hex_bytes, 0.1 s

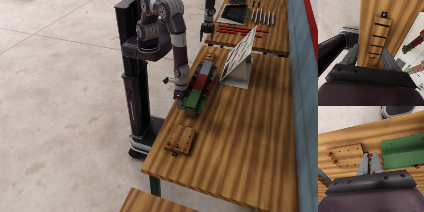R 94 846 913, 0 100 -2, 36 1 93, 12. L 335 822 1596, 0 100 0, 93 1 -36, 68. Base. Camera 1855, -2 68 73, 100 2 0

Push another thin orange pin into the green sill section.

80B97C7FB800800800FFF800800800800800800477800800800
